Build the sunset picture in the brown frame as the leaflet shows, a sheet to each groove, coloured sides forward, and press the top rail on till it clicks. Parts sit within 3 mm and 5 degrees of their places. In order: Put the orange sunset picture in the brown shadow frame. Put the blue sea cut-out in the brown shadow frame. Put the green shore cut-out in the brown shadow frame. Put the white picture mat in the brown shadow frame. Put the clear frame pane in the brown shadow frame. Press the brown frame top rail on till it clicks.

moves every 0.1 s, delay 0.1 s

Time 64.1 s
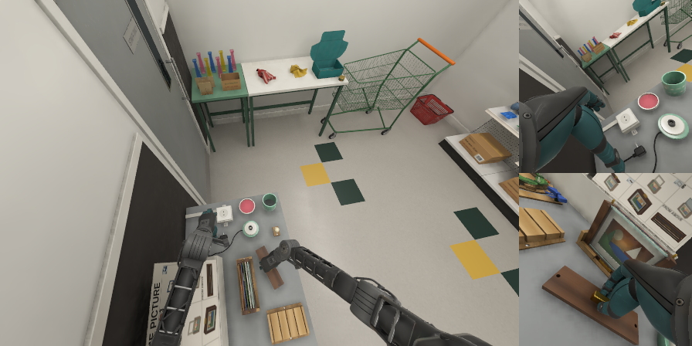C560 R512758259500600500412500453010t515535624i521560625m504560625r488554622e576648230 L451691293501600499518499402096t515512623i521394624m504394625r487393622e431649182

R500469500500501500500
R501458500500503500500
R501451500499505500500
R501447500499506500500
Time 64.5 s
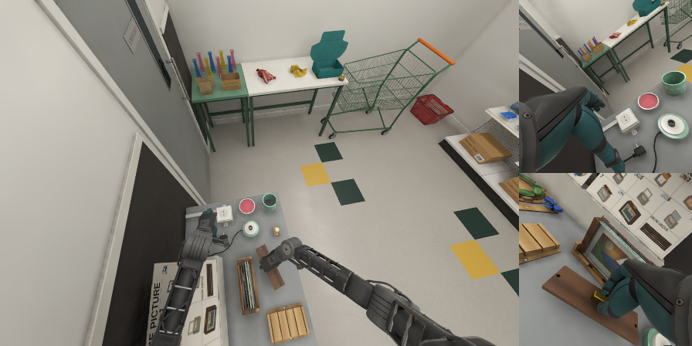C560 R512745259501600500411501455010t515535624i521560625m504560625r488554622e586646228 L451691293501600499518499402096t515512623i521394624m504394625r487393622e431649182

R500446500499506500500e528491488
R498448499500506500500
R495452496500507500500
R487463491500507500500
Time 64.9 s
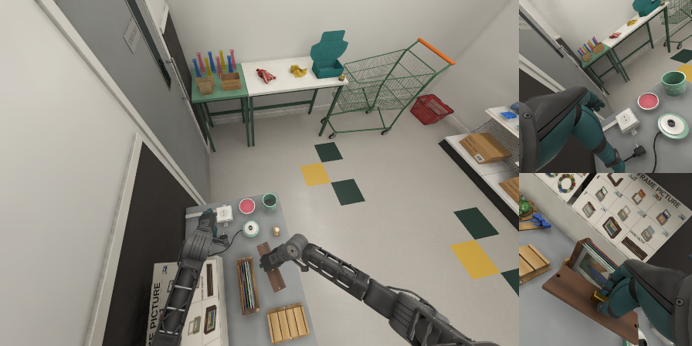C560 R512723259501600500407501463010t515535624i521560625m504560625r488554622e598642223 L451691293501600499518499402096t515512623i521394624m504394625r487393622e431649182

R478474485499506500500
R465486479499506500500
R459494474499506500500
R456498471500506500500
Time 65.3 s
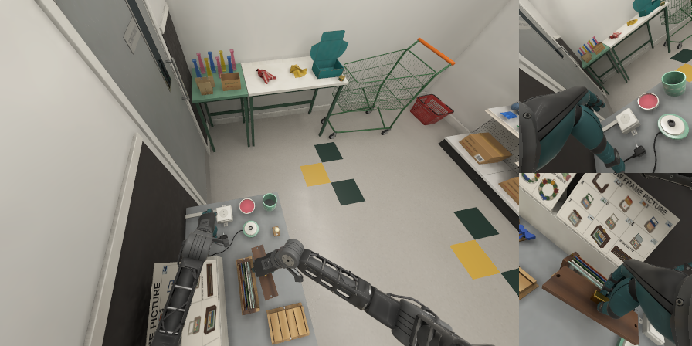C560 R504714254501600499404501470010t515535624i521560625m504560625r488554622e598643219 L451691293501600499518499402096t515512623i521394624m504394625r487393622e431649182

R457500473500506500500
R464504478500505500500
R474509483500504500500
R486512491
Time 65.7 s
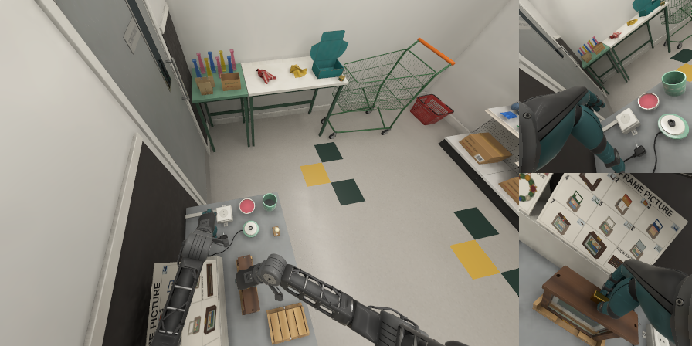C560 R486715242501600499402501479010t515535624i521560625m504560626r488554622e587647213 L451691293501600499518499402096t515512623i521394624m504394625r487393622e431649182

R494511496e492502494
R499507500
Rt501510497m500495498
hold
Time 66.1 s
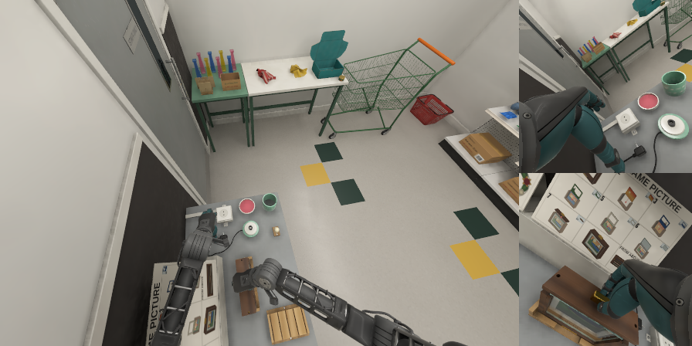C560 R483719240501600499402501480010t515535624i521560625m504560625r488554622e583648210 L451691293501600499518499402096t515512623i521394624m504394625r487393622e431649182

hold
hold
R501500500
R501501500500501501500
hold
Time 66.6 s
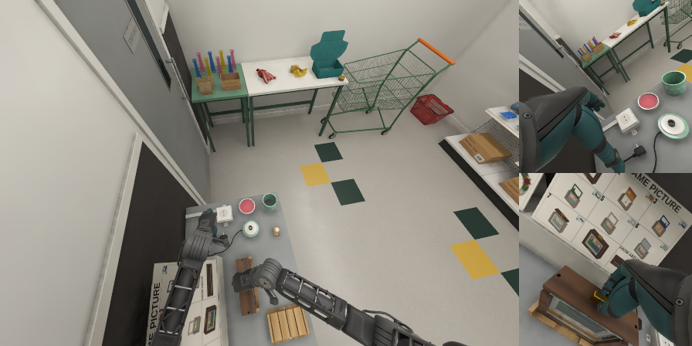C560 R483719240501600499402501480010t515535624i521560625m503560625r488554622e583648210 L451691293501600499518499402096t515512623i521394624m504394625r487393622e431649182

R501501499
R501502500
R500503500
R500504500
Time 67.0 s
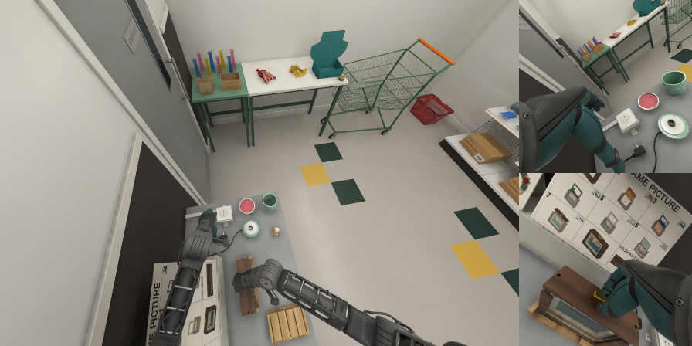C560 R484720240500600499402500481010t515535624i521560625m503560625r488554622e583648210 L451691293501600499518499402096t515512623i521394624m504394625r487393622e431649182

R500504500
R500505500
R500504500
hold
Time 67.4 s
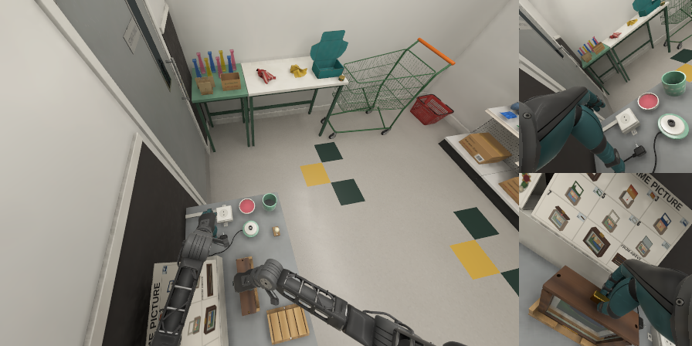C560 R484721240500600499402500481010t516535624i521560625m503560625r488554622e583648210 L451691293501600499518499402096t515512623i521394624m504394625r487393622e431649182

hold
hold
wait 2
R500502501
R500504501t499510497
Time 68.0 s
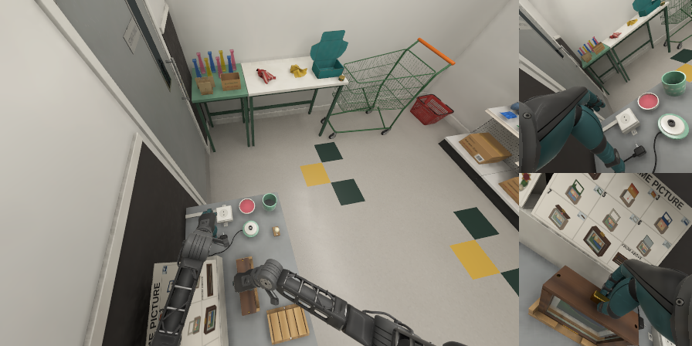C560 R484722240500600499402500481010t516535624i521560625m503560625r488554622e583648210 L451691293501600499518499402096t515512623i521394624m504394625r487393622e431649182

R499506500
R500508500
R500511500
R500511500
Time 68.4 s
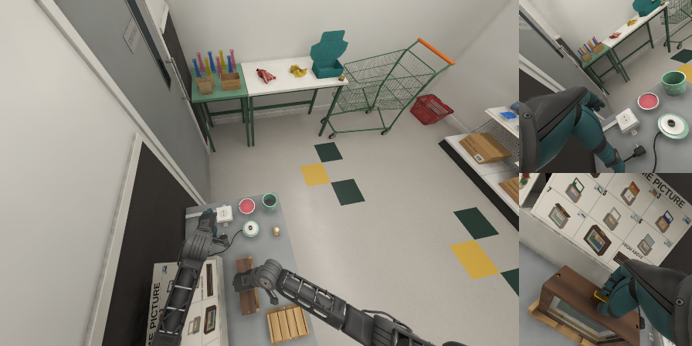C560 R483723240500600499402500481010t515535624i521559625m504559625r488554622e582648211 L451691293501600499518499402096t515512623i521394624m504394625r487393622e431649182

R501514500t501512496m501498499
R501514500
R501515500
R501514499
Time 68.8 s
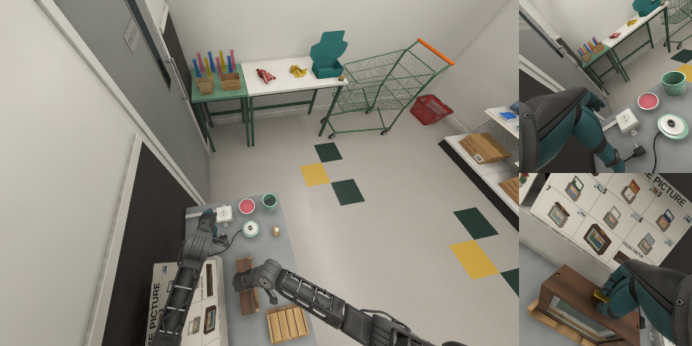C560 R483724240500600499402500481010t516534624i521558625m504559625r488554622e582648211 L451692294501600499518499402096t515512623i521394624m504394625r487393622e431649182

R502512499
R502508499
R502504499
R502500499
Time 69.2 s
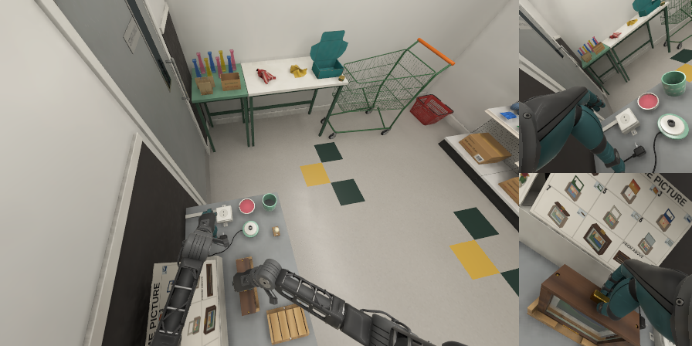C560 R483724240501600499402500481010t516534624i521558625m505559625r488554622e582648211 L451692293501600499518499402096t515512623i521394624m504394625r487393622e431649182

R501497500
R501494500
hold
R499496500
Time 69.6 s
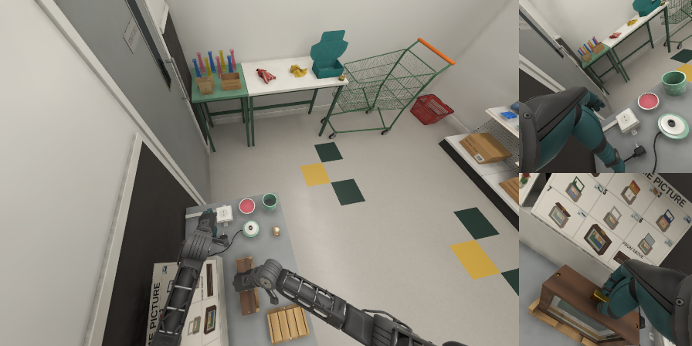C560 R484723240501600499402500481010t516535624i521560626m504560625r488554622e583648211 L451691293501600499518499402096t515512623i521394624m504394625r487393622e431649182

hold
hold
hold
R500499500
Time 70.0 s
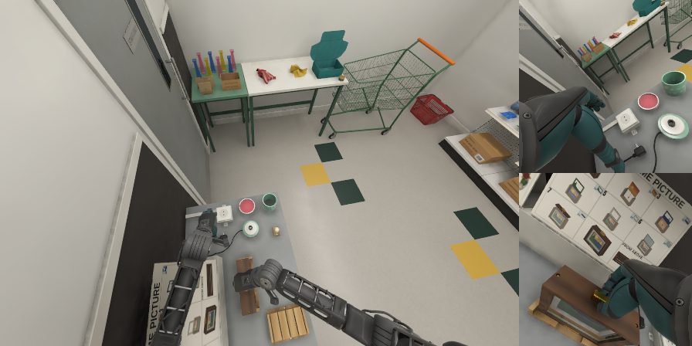C560 R484723240500600499402500481010t516535624i521560626m504560625r488554622e583648211 L451691293501600499518499402096t515512623i521394624m504394625r487393622e431649182

R500501500t500508498i500494498
Rt500503499i500498499m500499499
Rt500499500i500501500m500501500r500501500
Rt500497500i500503500m500504500r500504500
Rt500496500i500505500m500506500r500506500
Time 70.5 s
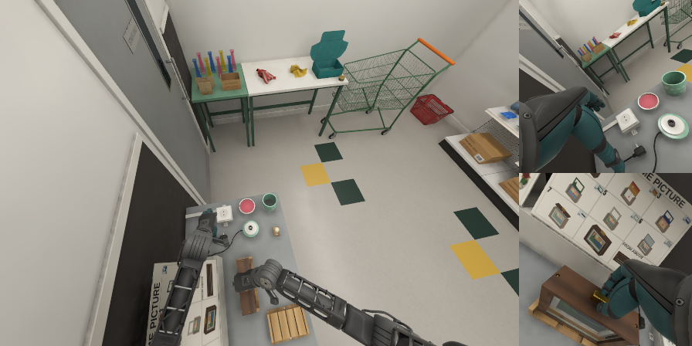C560 R484723240500600499402500481012t516533624i521560625m504560625r488554622e583648211 L451691293501600499518499402096t515512623i521394624m504394625r487393622e431649182

R500501500t500494500i500506500r500509500
Rt500496500i500504500r500509500
hold
R500499500t500495500i500505500m500505500r500508500
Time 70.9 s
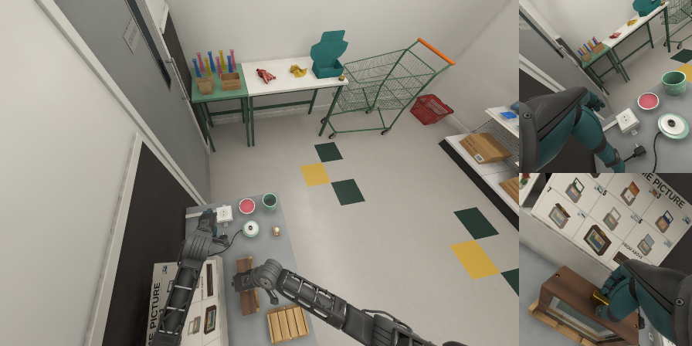C560 R484723240500600499402500481024t516528624i521566625m504566625r488564622e583648211 L451691293501600499518499402096t515512623i521394624m504394625r487393622e431649182

R500495500t500484500i500515500m500516500r500512500
R501490500r500512500
R502480500r500510500
R505471501
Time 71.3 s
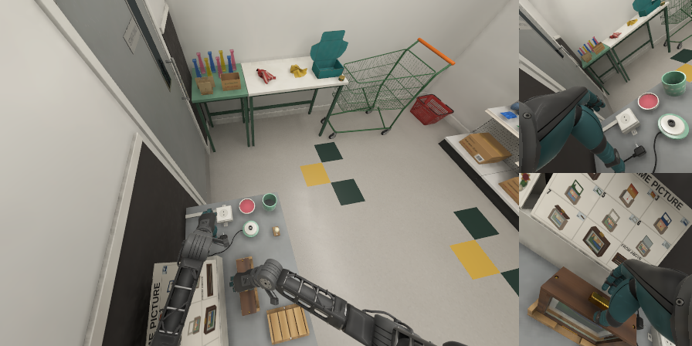C560 R484721240500600499402500481049t515515624i521579626m504580625r488577622e583648211 L451691293501600499518499402096t515512623i521394624m504394625r487393622e431649182

R513464502
R522462504e523492496
R526465504
R523471504
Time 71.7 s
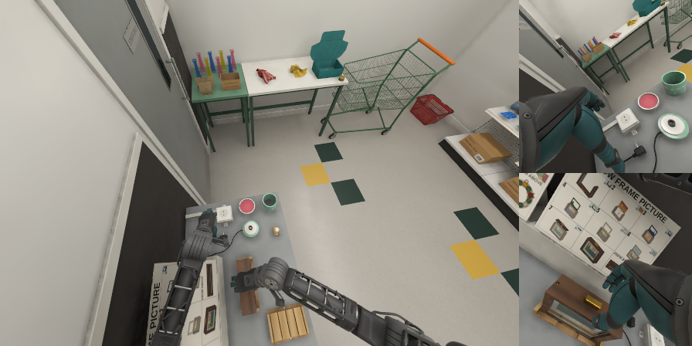C560 R487710241500600499402500481055t515512624i521581625m504582625r488582622e590646210 L451691293501600499518499402096t515512623i521394624m504394625r487393622e431649182

R517480503
R510487502
R504494500
hold
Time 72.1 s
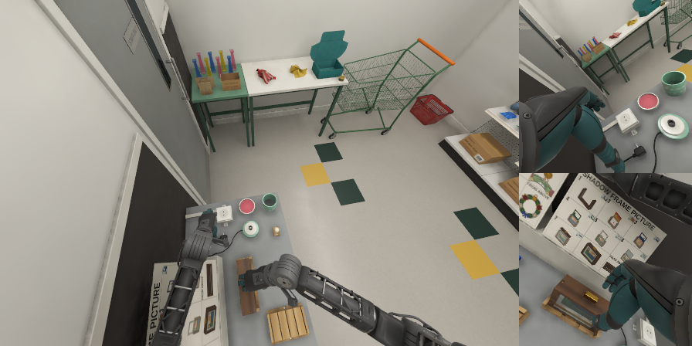C560 R495698242500600499402500481055t515512624i521581625m504582625r488582622e597643209 L451692293501600499518499402096t515512623i521394624m504394625r487393622e431649182

hold
hold
hold
hold
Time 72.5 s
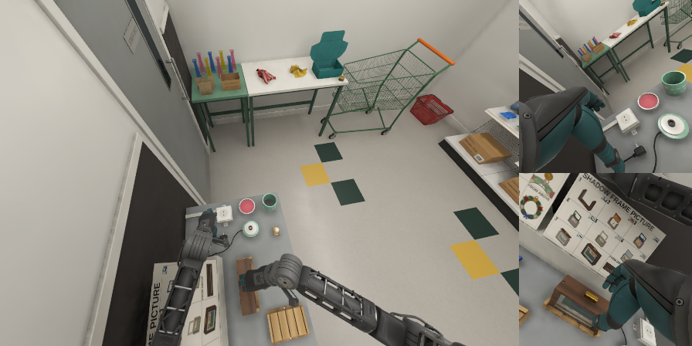C560 R496698242500600499402500481055t515512624i521581625m504582625r488582622e597643209 L451692293501600499518499402096t515512623i521394624m504394625r487393622e431649182

hold
hold
hold
hold
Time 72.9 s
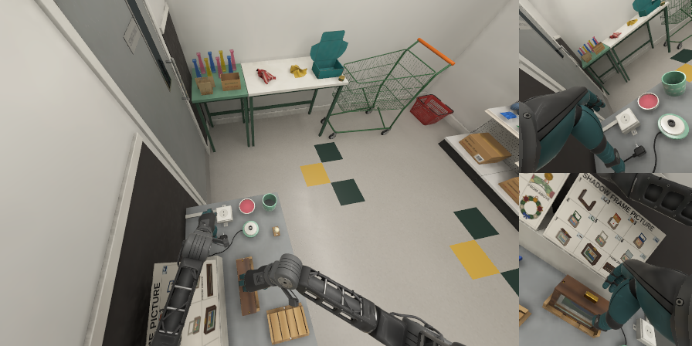C560 R496698242500600499402500481055t515512624i521581625m504582625r488582622e597643209 L451692293501600499518499402096t515512623i521394624m504394625r487393622e431649182

done
